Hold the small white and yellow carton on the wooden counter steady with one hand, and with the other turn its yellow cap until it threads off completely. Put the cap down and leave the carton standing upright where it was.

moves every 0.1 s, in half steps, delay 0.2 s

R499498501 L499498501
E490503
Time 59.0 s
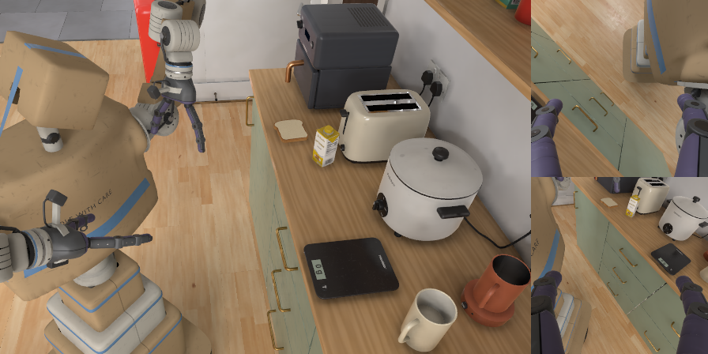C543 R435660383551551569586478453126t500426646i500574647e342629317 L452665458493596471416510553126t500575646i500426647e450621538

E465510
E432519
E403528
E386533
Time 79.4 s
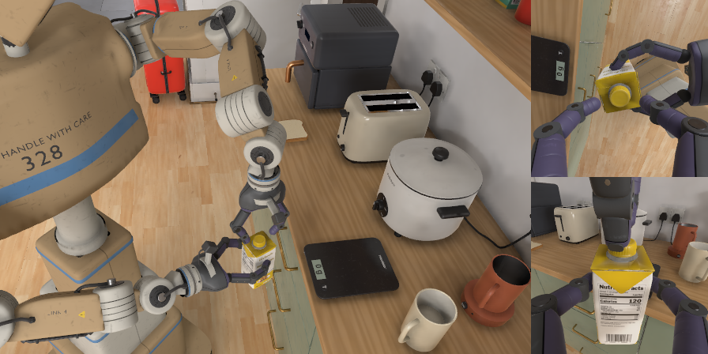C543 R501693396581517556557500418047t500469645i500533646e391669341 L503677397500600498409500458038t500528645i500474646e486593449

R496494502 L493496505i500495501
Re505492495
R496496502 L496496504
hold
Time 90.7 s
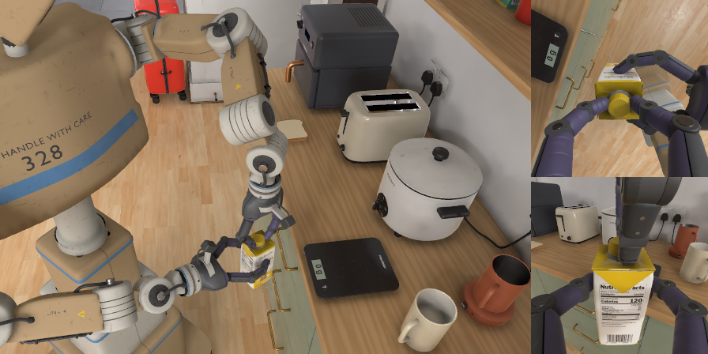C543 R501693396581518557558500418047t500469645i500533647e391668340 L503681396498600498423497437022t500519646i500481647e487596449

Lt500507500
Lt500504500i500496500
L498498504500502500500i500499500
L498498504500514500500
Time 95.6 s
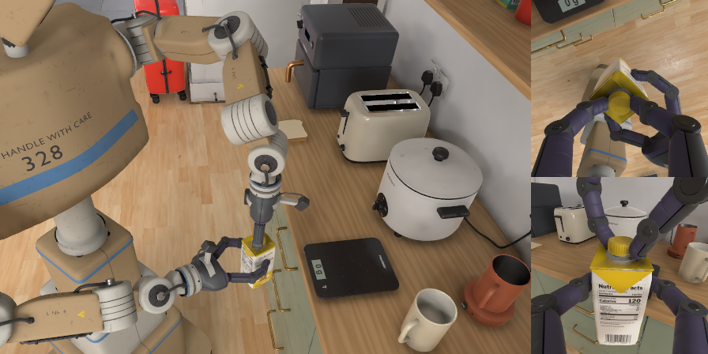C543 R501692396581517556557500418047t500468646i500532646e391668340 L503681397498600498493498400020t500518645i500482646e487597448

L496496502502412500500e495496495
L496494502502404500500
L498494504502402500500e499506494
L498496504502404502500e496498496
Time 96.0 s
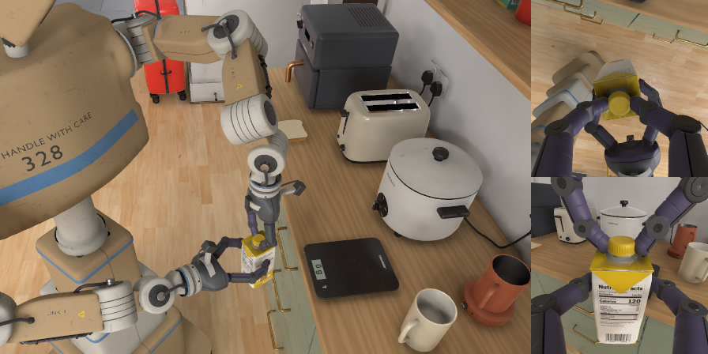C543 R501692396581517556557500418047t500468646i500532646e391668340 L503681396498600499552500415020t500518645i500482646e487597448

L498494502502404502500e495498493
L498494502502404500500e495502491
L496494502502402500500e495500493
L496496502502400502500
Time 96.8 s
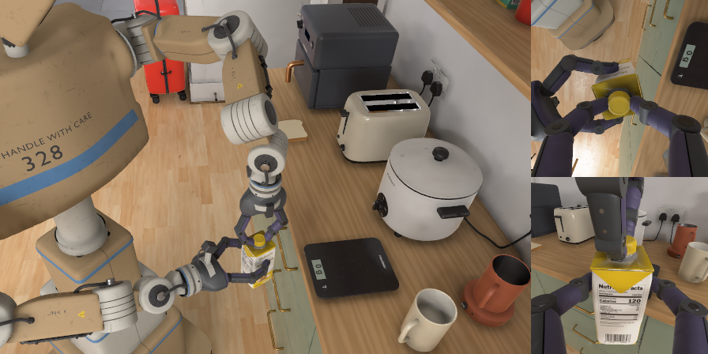C543 R501692396581517556557500418047t500469646i500532646e391668340 L503680396498600499589503545020t500518645i500482646e487597448

L498494504502404502500e497504492
L498496502502402502500e493498491
L498496502502402502500e493498491
L498494502502402502500
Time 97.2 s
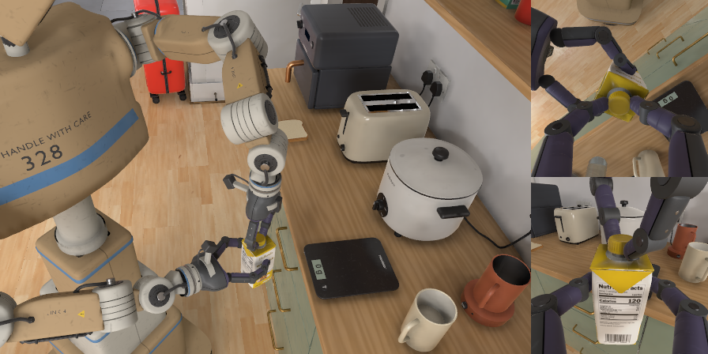C543 R501692396581517556557500418047t500468646i500532646e391668340 L503680397498600499544502590020t500518645i500482646e487597448

L498494502502400500500e496502496
L498496504502404500500
L496494504502402502500e497502494
L498494504502402502500
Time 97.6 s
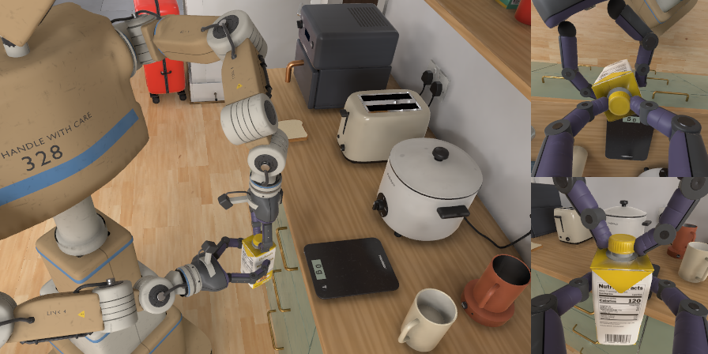C543 R501692396581517556557500418047t500468646i500532646e391668340 L503680396498600499463500593020t500518645i500482646e487597448

L498494502502414502500
L496498504502432502500e497506492
L496496504502464500500
Rt500533488i500453477 L496492504
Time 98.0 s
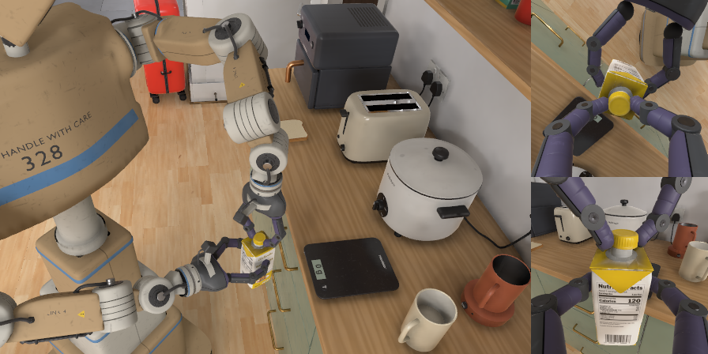C543 R501693396581518556557500418047t500468646i500532646e391668340 L503680396497600498416498554020t500518645i500482646e487598448

L496492504500498500500
L496494504
hold
L498496502
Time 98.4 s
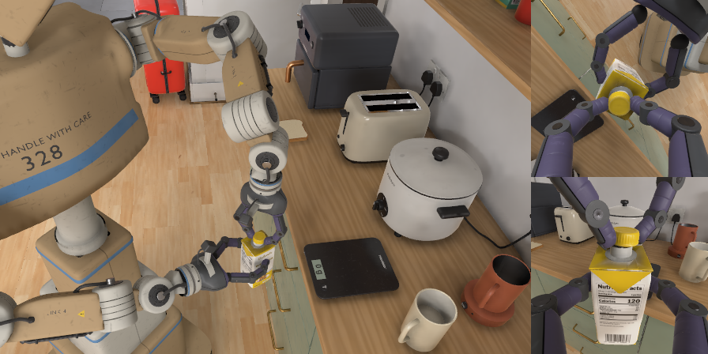C543 R501693396581517556557500418047t500468646i500532646e391668340 L503679396497600499408498539020t500518645i500482646e487597448

Lt500470485i500544471
hold
L496498504
hold
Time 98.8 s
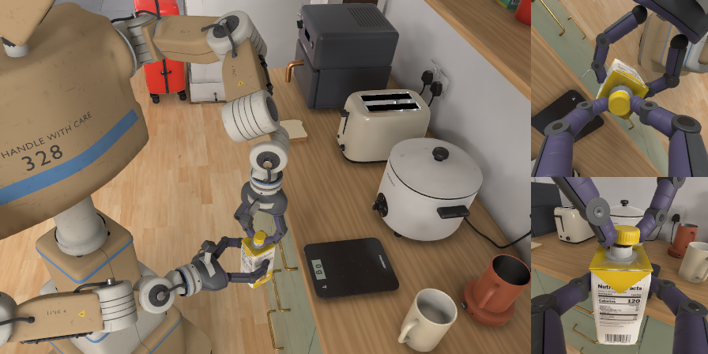C543 R501693396581517556557500418047t500468646i500532646e391668340 L503678396497600499408498539020t500518645i500482646e487597448

L503492512500502500500
L513482530500504498500
L526480551500510498500
L540488573502518498500
L548498586502522496500
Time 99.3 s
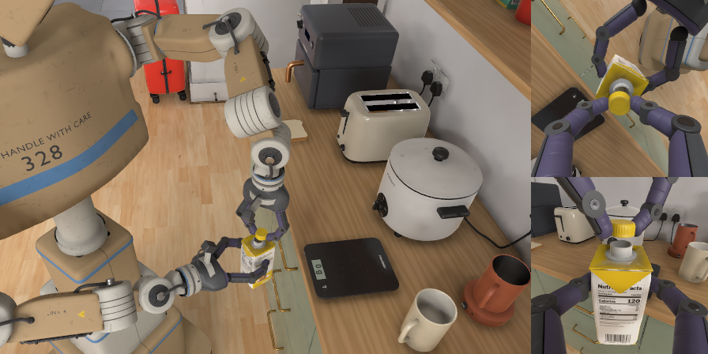C543 R501693396581517556557500418047t500468646i500532646e391668340 L504677399498600499409498541020t500518645i500482646e488595451

L550506590502520496500e527492564
L552514591504520496500e521496559
L552520591504520496500e521506559
L548524586502518496500e520512555
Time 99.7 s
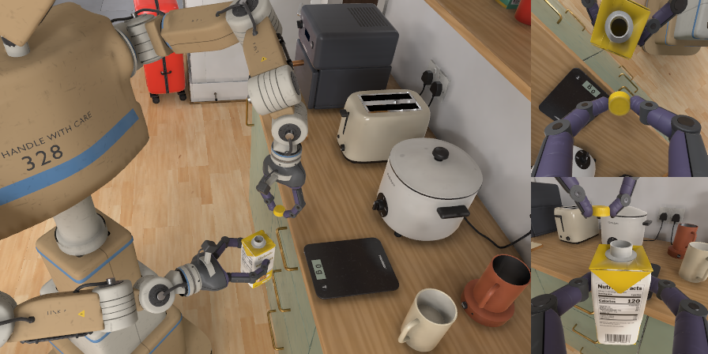C543 R501693396581518556557500418047t500468646i500532646e391668340 L515677416500600500415500553020t500518645i500482646e495593465

L549532584502518498500e516516550
L547538582502518496500e515520544
L545544580502518496500e515532542
L543552578502520496500e515542540
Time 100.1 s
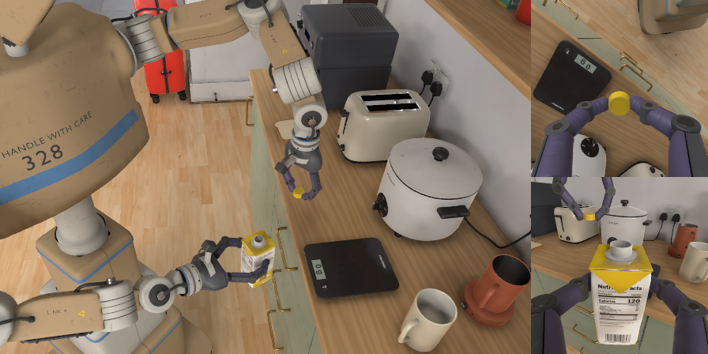C543 R501693396581518556557500418047t500468646i500532646e391668340 L527683436502600502424500566020t500518645i500482646e499594479

L542560573502522496500e516556536
L539564567503522494500e513558530
L533570560503522494500e509560523
L530578556503522494500e508564519
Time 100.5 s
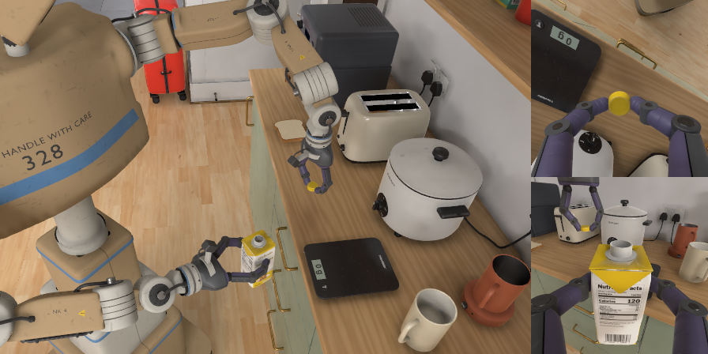C543 R501693396581518556557500418047t500468646i500532646e391668340 L538695453504600503436500576020t500518645i500482646e503603490

L527586547503524494500e505560505
L520588539503526494500e502564498
L513584526503526494500e499566492
L508580519503520494500
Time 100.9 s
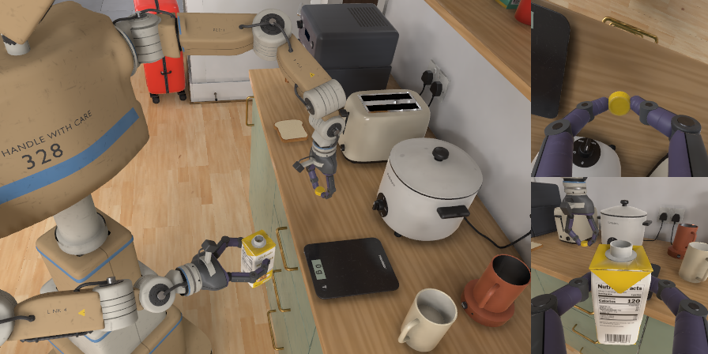C543 R501693396581518556557500418047t500468646i500532646e391668340 L545713466507600504450500587020t500518645i500482646e504616495

L501568508
L498550502
L496536498
L496520498t500484494i500525489
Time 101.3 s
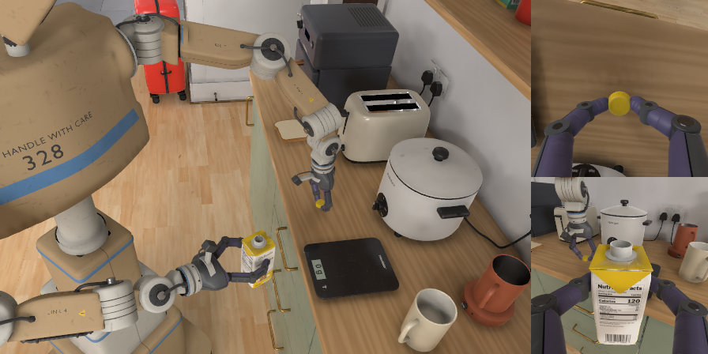C543 R501693396581518556557500418047t500468646i500532646e391668340 L548730471510599505462499593020t500518645i500482646e504629493

L496506500t500499500i500501500
L496498500t500502500i500498500
Lt500504500i500496500
Lt500505500i500494500
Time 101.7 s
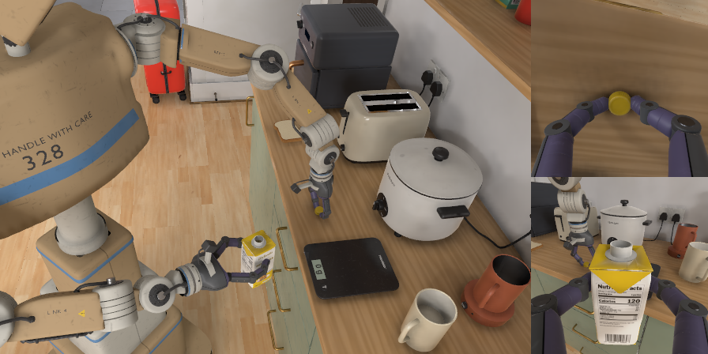C543 R501693396581518556557500418047t500468646i500532646e391668340 L548737471511599505462500593021t500519645i500482646e503633490

Lt500506500i500493500
Lt500507501i500493501
Lt500506501i500494501
L494482499t500518501i500483501
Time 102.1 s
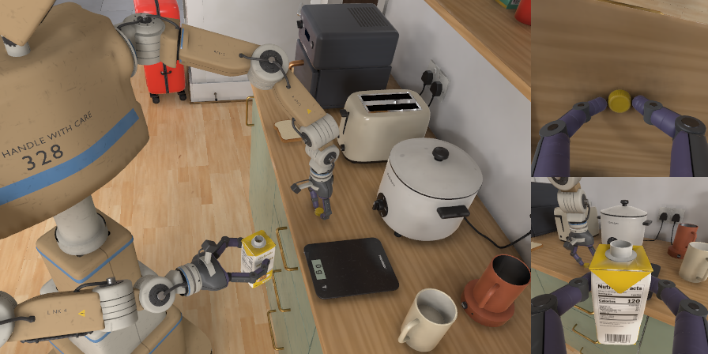C543 R501693396581518556557500418047t500468646i500532646e391668340 L548737470511599504462500593030t500524645i500477646e503633490

L492458499t500531499i500469499
L490430497498508498500t500520499i500478499
L489410495498518496500t500507500i500490500
L487398490500524496500t500497500i500501500
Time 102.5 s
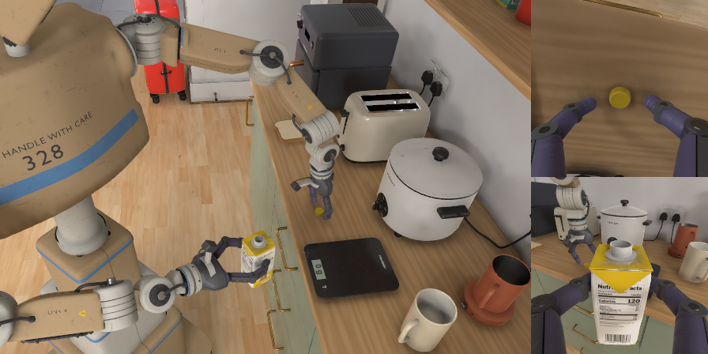C543 R501693396581518556557500418047t500468646i500532646e391668340 L548735470511599504462500593054t500536646i500466647e503630493

L484394486500528496500e497432528
L480394482498530496500
L477394475498530498500
L471398468500528498500
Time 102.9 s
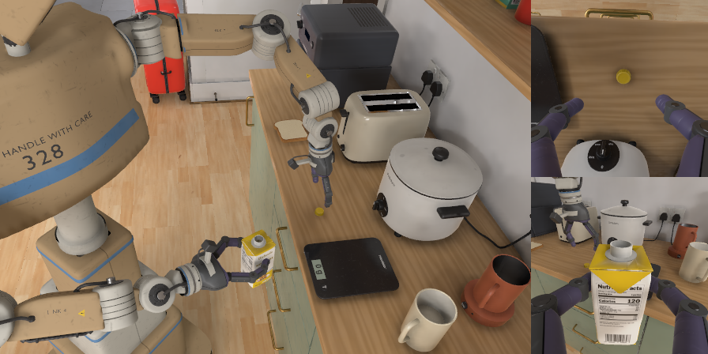C543 R501693396581518556557500418047t500468646i500532646e391668340 L546713468516599501479502598081t500549646i500451646e503616503

L466400460500530496500
L461406453500530496500
L454412446500530496500e492452483
L451422440498530496500e493454475
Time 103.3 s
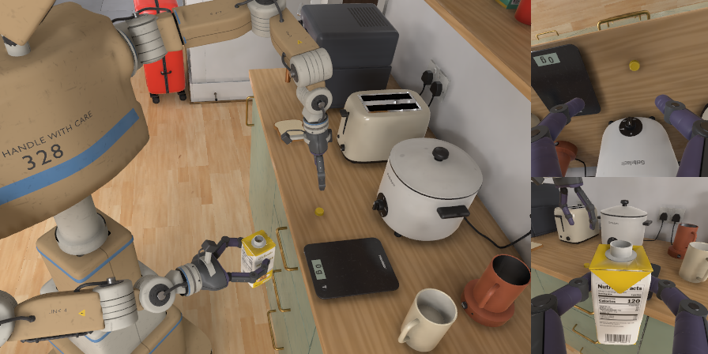C543 R501693396581517556557500418047t500468646i500532646e391668340 L541691461519598496501504600080t500549646i500452646e501605507

L445432435498530496500e490450469
L442440429498530496500e489450458
L438448424498530496500e489458452
L435458422498532496500
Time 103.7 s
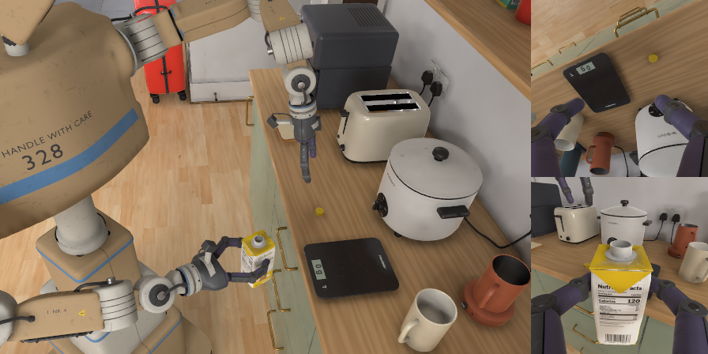C543 R501693396581517556557500418047t500468646i500532646e391668340 L531674448522597490524504597080t500549646i500452646e499594504

L435468422498532496500
L431476417498532496500
L431484416498532496500
L433492418498534496500e489486434
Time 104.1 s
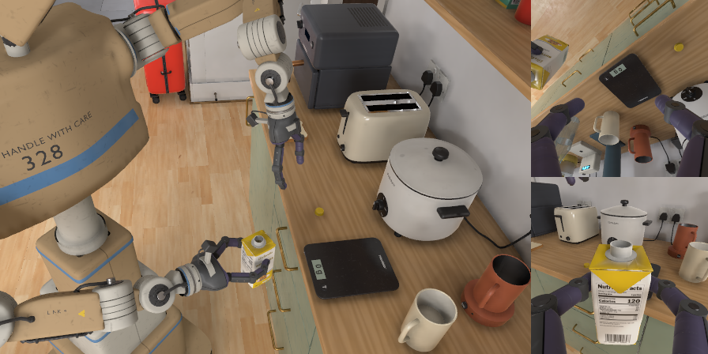C543 R501693396581518556557500418047t500468646i500532646e391668340 L518665431523596484546503589080t500549646i500452646e496586494

L439498422497536494500e489490440
L447502435497534494500
L459508453498530496500
L476510467498522498500
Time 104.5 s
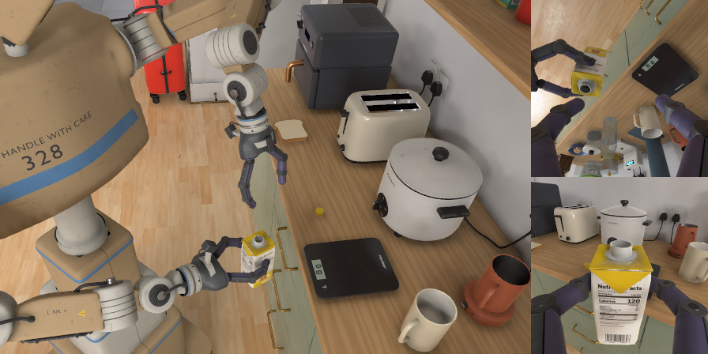C543 R501693396581517556557500418047t500468646i500532646e391668340 L506663415522595479565502576080t500549646i500452646e494582480

L485512476496516498500
L488510484498510498500
hold
L496498500
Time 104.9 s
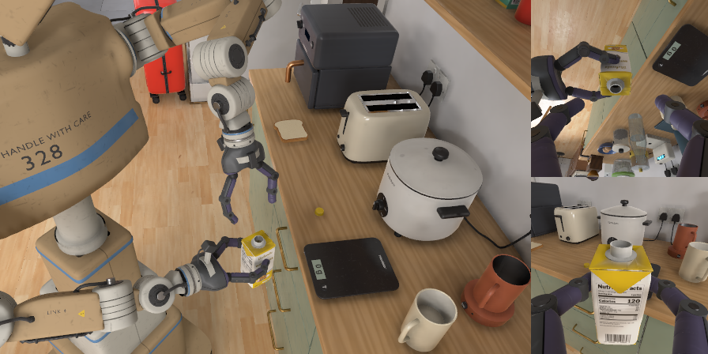C543 R501693396581518556557500418047t500468646i500532646e391668340 L499666405520594473579500561080t500549646i500452646e493584474

hold
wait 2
L498498500
L498500500
hold
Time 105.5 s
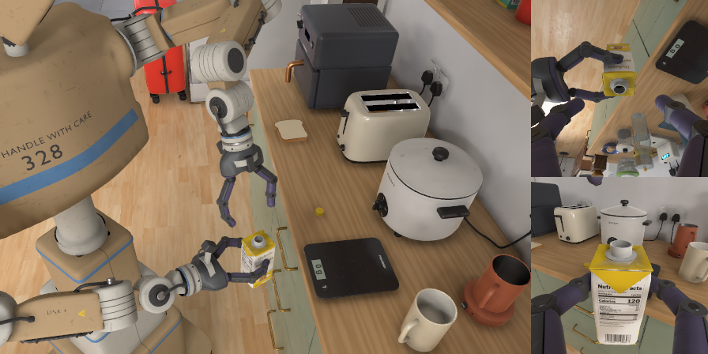C543 R501693396581518556557500418047t500468646i500532646e391668340 L498667403520594472581500559080t500549646i500452646e493584473

hold
hold
Rt500530489i500457481 L501516494500502500500t500499500i500505500
Rt500528490i500460483 L505536489t500492501i500515500
Rt500527491i500461485 L508546485t500497500i500506500
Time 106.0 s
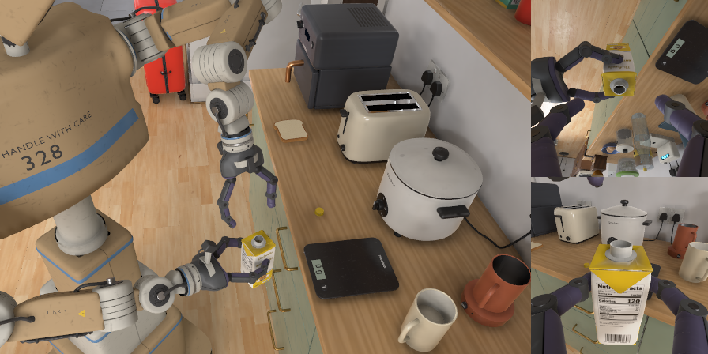C543 R501693396581518556557500418047t500468646i500532646e391668340 L498667403520594472581500559080t500549646i500452646e494585473

Rt500526492i500463486 L508552485500502500500t500490500i500514499
Rt500525492i500464486 L508550485t500502500i500499500
Rt500524493i500465487 L507542489t500497500i500499500e504526482
L503534490t500499500
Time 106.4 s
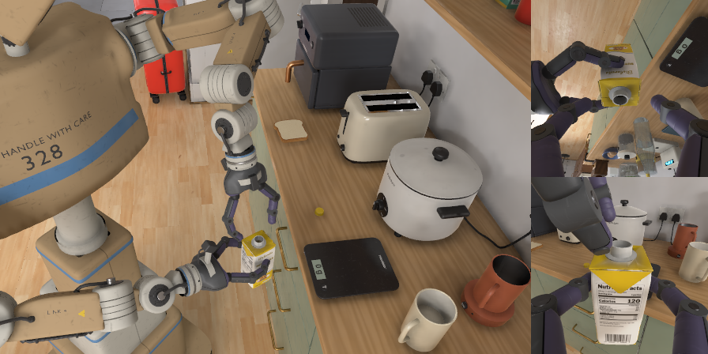C543 R501693396581518556557500418047t500468646i500532646e391668340 L500678400519594473582500558064t500543646i500462646e496592468

Ri500466488 L503526492
L500514496
Rt500523493
hold
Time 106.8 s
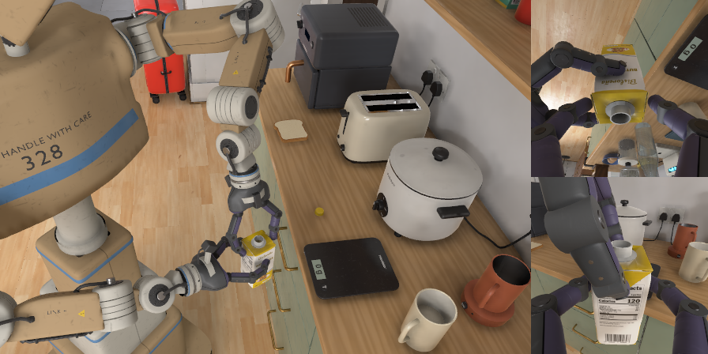C543 R501693396581518556557500418048t500468646i500532646e391668340 L502686397519594473582500558062t500540646i500462646e496597465

Lt500495500i500505500
hold
L498498500t500495500
Lt500495500i500505500
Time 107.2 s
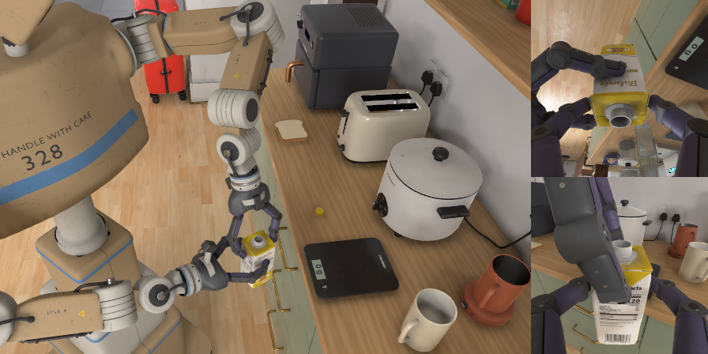C543 R501693396581518556557500418048t500468646i500532646e391668340 L502687397519594472582500558058t500538646i500463646e496597465

Lt500495500
Lt500496499i500506499
Lt500488497i500519496
Lt500480494i500530490
Rt500518496i500474493 Lt500478493i500533489
Rt500506499i500491499 Lt500477493i500533489
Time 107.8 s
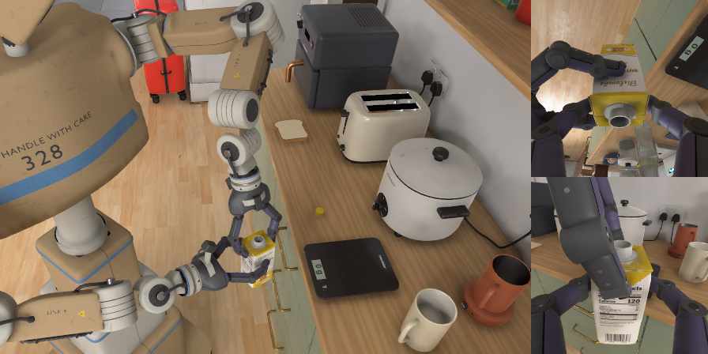C543 R501693396581517556557500418048t500468646i500532646e391668340 L502687397519594472582500558049t500533646i500467646e496597465

Rt500499500i500501500
Rt500497500i500503500
Rt500495500i500504500
Rt500492500i500507500
hold
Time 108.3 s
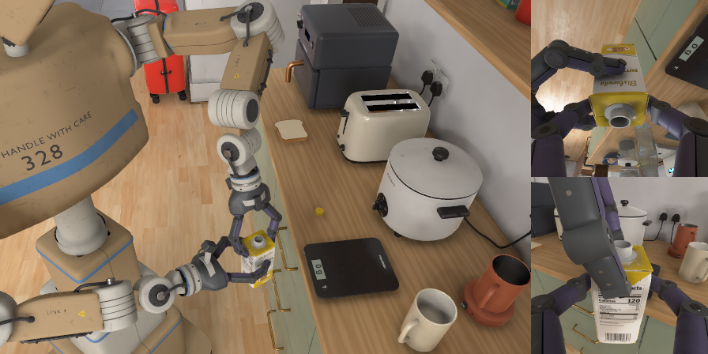C543 R501693396581517556557500418054t500465646i500535647e391668340 L502687397519594472582500558048t500532645i500468646e496597465

Rt500497500i500504500
R492496497t500495500i500506500
R474492485
R451486470t500496500
